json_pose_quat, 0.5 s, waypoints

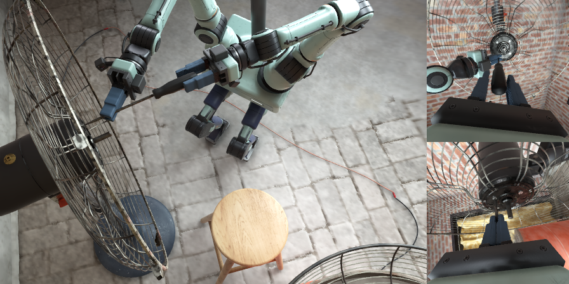R 544 -86 1065, 97 23 -1, -2 1 -100, 5. L 377 18 1071, 85 -53 -2, 52 81 28, 38. Camera 762 321 1775, -36 -21 -91, -51 86 1
{"right": {"position": [0.544, -0.086, 1.065], "rotation": [0.553, -0.555, 0.446, -0.433], "gripper": 0.005}, "left": {"position": [0.377, 0.018, 1.071], "rotation": [0.693, 0.293, 0.652, -0.097], "gripper": 0.038}}

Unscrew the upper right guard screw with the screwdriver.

{"right": {"position": [0.545, -0.086, 1.065], "rotation": [0.553, -0.555, 0.447, -0.431], "gripper": 0.000}, "left": {"position": [0.378, 0.018, 1.071], "rotation": [0.609, 0.627, 0.341, 0.346]}}
